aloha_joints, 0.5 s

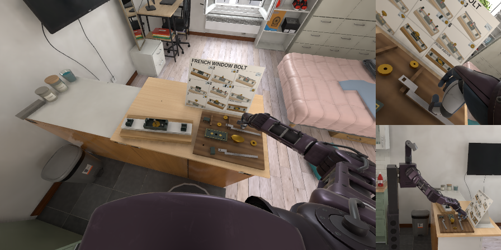R joints 44 54 -73 88 30 -43 66, 526 -277 63, 1 6 -100, 99 -17 0, 11, tips 15 23 90, 14 56 92, 5 37 62, -8 34 56, -18 33 50. Torso joints 799. Base. Head 5 59. Camera 119 2 685, 52 4 -86, 8 -100 0
[0.765, 0.946, -1.276, 1.534, 0.518, -0.755, 1.145, 0.14, 0.015, 0.023, 0.090, 0.014, 0.056, 0.092, 0.005, 0.037, 0.062, -0.008, 0.034, 0.056, -0.018, 0.033, 0.050, 0.799, 0.000, 0.000, 0.000, 0.080, 1.025]

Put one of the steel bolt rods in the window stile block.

[0.701, 0.984, -1.270, 1.555, 0.466, -0.705, 1.179, 0.14, 0.015, 0.023, 0.090, 0.014, 0.056, 0.091, 0.005, 0.037, 0.063, -0.008, 0.034, 0.056, -0.017, 0.033, 0.050, 0.799, 0.000, 0.000, 0.000, 0.080, 1.025]
